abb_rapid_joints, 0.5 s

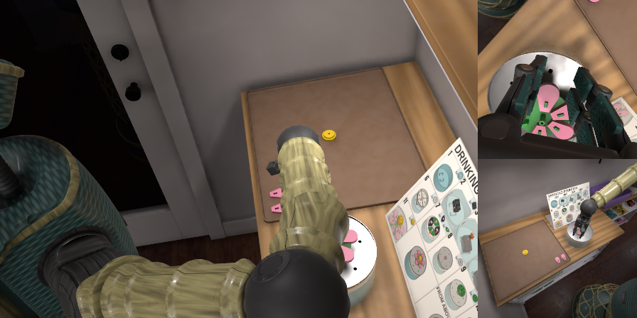R joints 156 51 21 133 -66 -60 -36, 525 -293 165, 1 2 -100, 100 -3 0, 38. Torso joints 628. Base. Camera 90 -832 1142, 33 59 -74, 76 -63 -16
MoveAbsJ [156.5,50.8,21.3,132.9,-66.1,-60.4,-35.9], vmax, fine, tool0;
g_MoveTo 37.7;
Set_torso [628.0];
Set_base [0.0,0.0,0.0];

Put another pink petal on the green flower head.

MoveAbsJ [153.9,36.0,22.5,129.6,-57.0,-51.1,9.2], vmax, fine, tool0;
